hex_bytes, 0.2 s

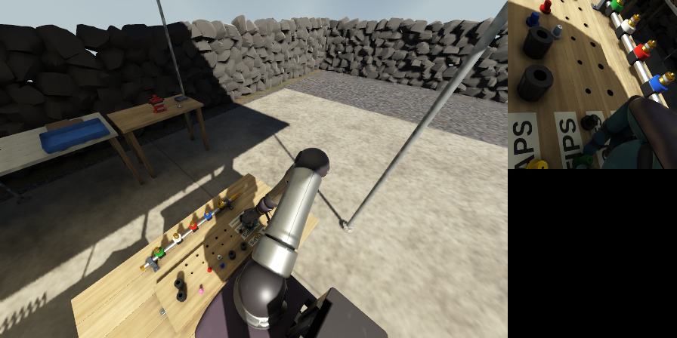R -22 864 470, 0 100 0, -99 0 -14, 3, tips 15 33 125, 16 58 126, 6 44 74, -10 40 66, -21 39 59. Base. Camera 887, 0 68 74, 100 0 0

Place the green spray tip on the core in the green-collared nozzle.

800800800800800800FFF80D81E7EA8047EF7E78018057EA8017FF7F2800800800800800800
